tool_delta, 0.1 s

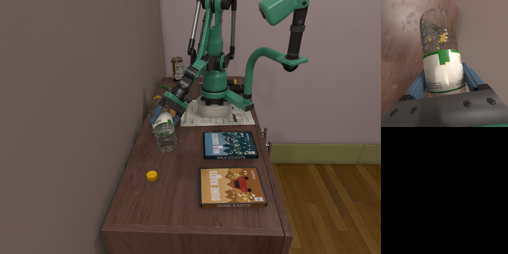R -103 421 681, -53 70 -47, -63 -70 -34, 59. Camera 527, -2 54 84, 100 4 0

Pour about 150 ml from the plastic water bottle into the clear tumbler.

R504501501507490486497
